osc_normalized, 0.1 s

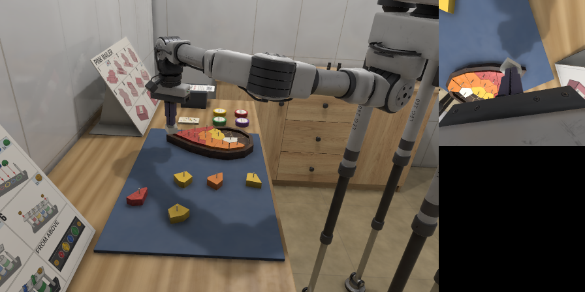R 724 -337 109, 0 -1 -100, 76 -65 1, 2. Base. Camera 967 584 531, -36 -80 -47, -92 39 5

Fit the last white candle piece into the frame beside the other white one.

[-0.126, 0.017, 0.001, -0.004, -0.004, -0.286, 1.00, 0.000, 0.000, 0.000]
